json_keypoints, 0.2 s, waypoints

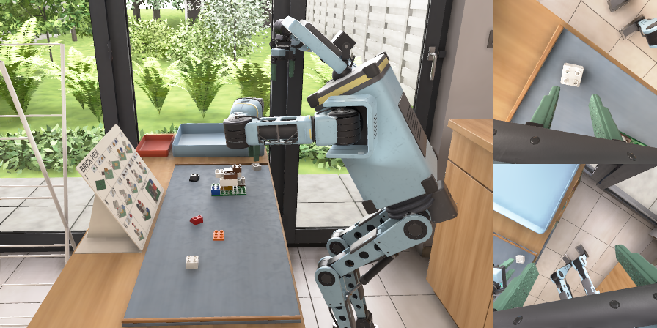R 459 -320 1110, 0 0 -100, -38 -93 0, 110. L 470 5 833, -1 0 -100, -71 71 0, 43. Base. Camera -136 1547 1446, 36 -86 -36, -92 -38 0
{"right": {"points": [459.4, -320.4, 1230.2, 483.5, -260.2, 1110.2, 434.4, -380.6, 1110.3]}, "left": {"points": [470.4, 5.2, 952.5, 447.6, 27.0, 832.6, 492.0, -17.2, 832.5]}, "base": [0.0, 0.0, 0.000]}

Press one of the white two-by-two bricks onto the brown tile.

{"right": {"points": [459.1, -320.0, 1230.3, 483.2, -259.8, 1110.2, 434.1, -380.2, 1110.3]}, "left": {"points": [472.0, -13.1, 936.5, 448.4, 7.9, 816.6, 494.4, -34.8, 816.5]}, "base": [0.0, 0.1, 0.000]}
